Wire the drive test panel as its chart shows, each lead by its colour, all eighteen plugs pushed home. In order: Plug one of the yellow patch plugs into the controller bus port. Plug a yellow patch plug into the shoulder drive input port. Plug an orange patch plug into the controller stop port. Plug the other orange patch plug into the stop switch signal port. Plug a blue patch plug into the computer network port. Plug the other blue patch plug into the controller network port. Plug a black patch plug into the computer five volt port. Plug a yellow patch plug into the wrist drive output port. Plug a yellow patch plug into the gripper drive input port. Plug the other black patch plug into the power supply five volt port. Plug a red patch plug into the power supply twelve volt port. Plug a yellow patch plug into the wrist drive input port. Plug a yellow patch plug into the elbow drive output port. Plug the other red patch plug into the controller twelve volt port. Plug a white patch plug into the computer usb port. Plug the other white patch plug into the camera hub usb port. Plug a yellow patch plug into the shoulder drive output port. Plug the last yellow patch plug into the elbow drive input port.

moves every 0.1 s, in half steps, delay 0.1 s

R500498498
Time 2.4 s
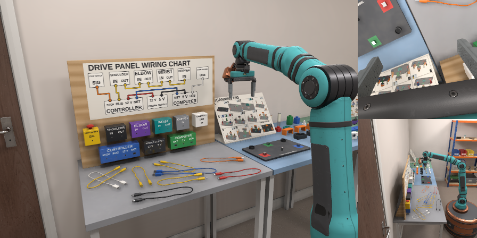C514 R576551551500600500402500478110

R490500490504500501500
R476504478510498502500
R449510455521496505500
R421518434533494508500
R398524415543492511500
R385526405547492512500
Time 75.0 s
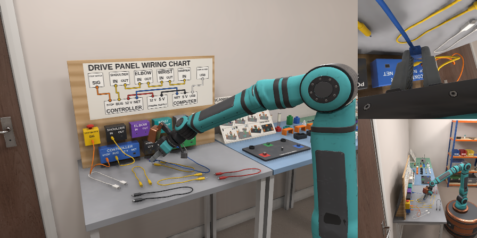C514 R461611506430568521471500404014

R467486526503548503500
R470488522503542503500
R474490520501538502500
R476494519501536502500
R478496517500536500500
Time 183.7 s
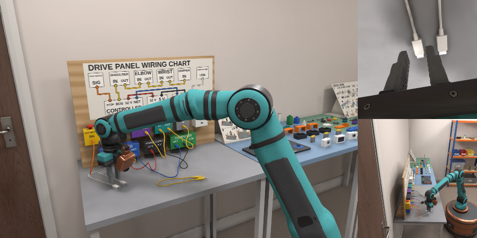C514 R426621475500600500556500583026

hold
R504512499
R504526499500502500500
R504540499
R503540498
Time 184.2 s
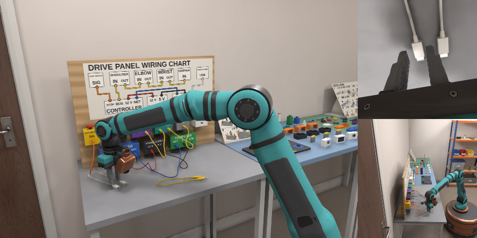C514 R426624475500600500556500583026

R503528498
hold
hold
hold
R502496499500500500474
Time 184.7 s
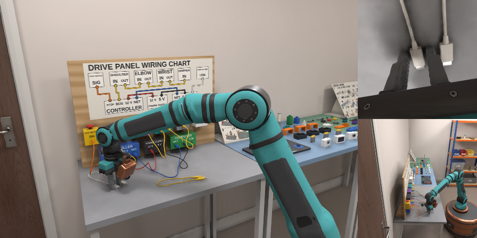C514 R427629475500600500556500583026

hold
hold
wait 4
R505480494500504500500
R508464483500508500500
R519460453500522500500
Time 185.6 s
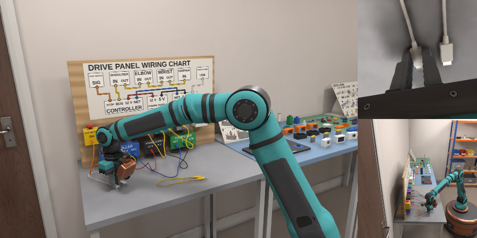C514 R427629475500600500557500582015

R532468421500538500500
R541482394500554500500
R543488386500566500500
R535494401500574500500
R522496427499578502500
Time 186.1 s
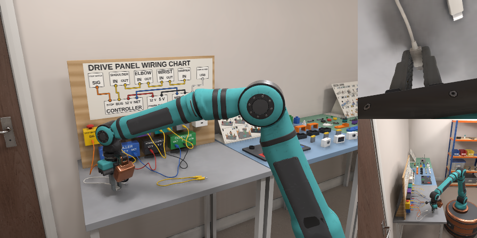C514 R432624461500600500576500565015

R509498455499580502500
R500496475497582501500
R492498488498582499500
R488496497500584500500
R486496500500582500500
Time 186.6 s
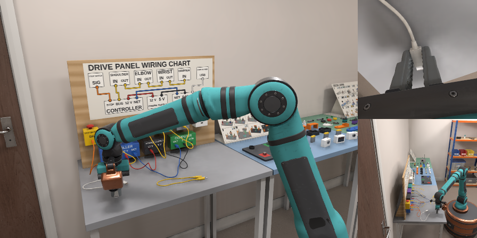C514 R434624451500600500599500515015

R486496500500582500500
R488502499500576500500
R491512498500566502500
R495524497501548502500
R498530496501528502500
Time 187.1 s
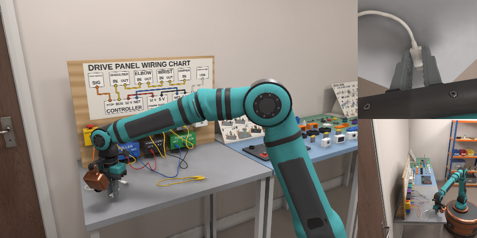C514 R431624451500600500592500461015

R501524497
hold
R502504499
hold
hold
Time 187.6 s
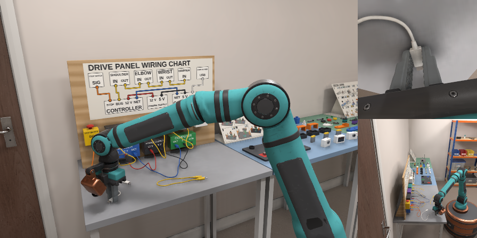C514 R430629451500600500587500450015

R502498499500500500514
R503496498500500500505
hold
hold
R502498499500500500497
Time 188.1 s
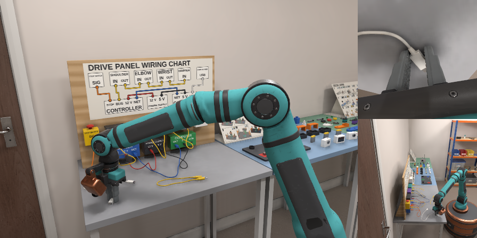C514 R431629451500600500587500450020

hold
hold
hold
R502496499490500506500
R501496497479500512500
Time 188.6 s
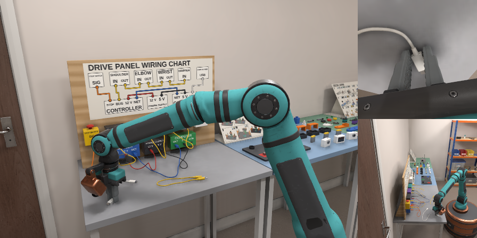C514 R430629451500600500587500450018

R501494497462500522500
R501492495448500530500
R500490496438502536500
R500490496435502540500
R500492496432500539500
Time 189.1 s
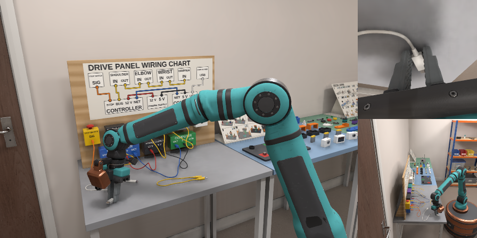C514 R430629450486596475587499450018

R501492497435500540500
R499492498446500534500
R500492500458500527503
R500494500474500515500
R502494499486500508500
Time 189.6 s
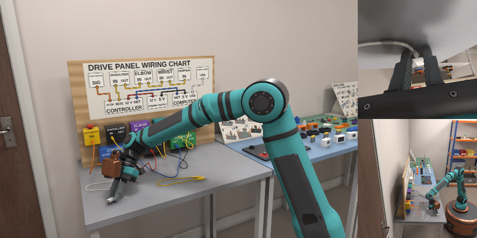C514 R430628450465572440587500450020

R502496499495500503497
hold
hold
hold
hold
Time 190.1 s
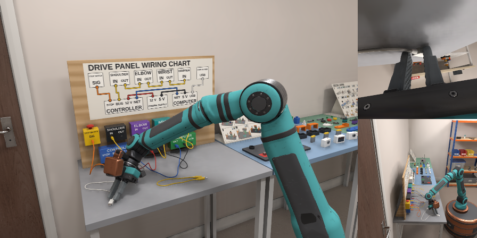C514 R430627450463567436587500450018

R498496492500500500507
R495498487
R492498482
R492498482
hold
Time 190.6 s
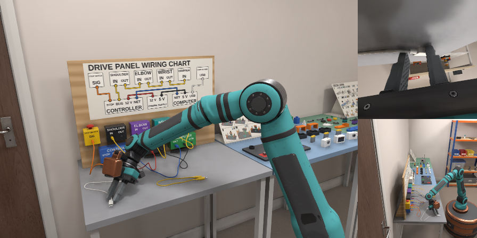C514 R429627448463567436587500450025

R498498492
hold
hold
R502496499500500500475
hold
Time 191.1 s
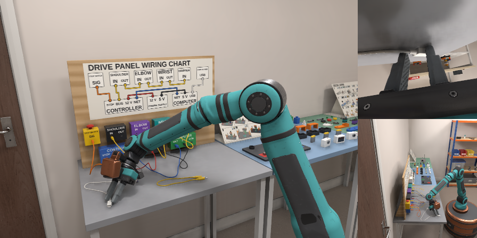C514 R428628447463567436587500450025

hold
hold
hold
hold
R503498498500500500524
hold
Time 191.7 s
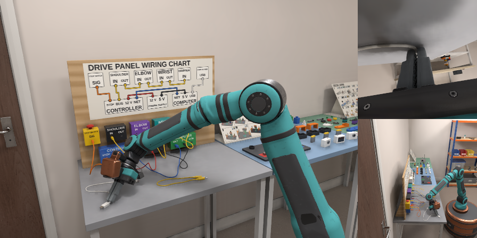C514 R428627447463567435587500450003

hold
hold
R501486497500498500500
R501468495500492500500
R499458487500476500500
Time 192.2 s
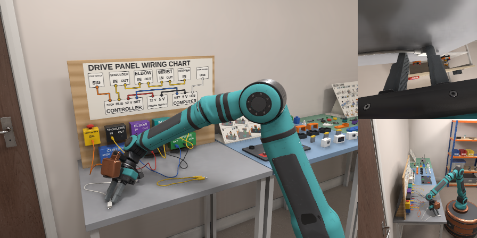C514 R428627447463567435587500450026

R498458476501454502500
R498470470500440500500
R498478470500440500500
R498484477500454500500
R501488487500472500500
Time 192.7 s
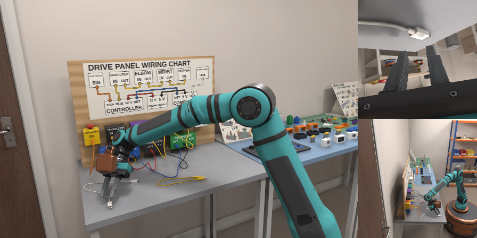C514 R427621442485567428598500479026

hold
hold
R502498498
hold
R502498498498498500500
R504498498500488500500
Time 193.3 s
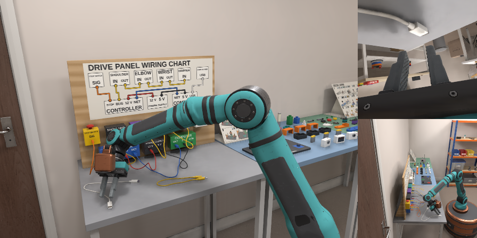C514 R427620441491567426599500488026

R508498499500472500500
R512498501500452500500
R514498501500438500500
R514496502500438500500
R512496503500448500500
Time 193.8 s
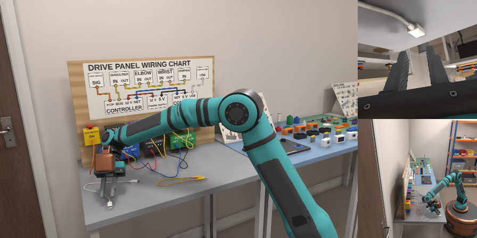C514 R429620441506567426600500508026

R508496501498466500500
hold
hold
R503496499
hold
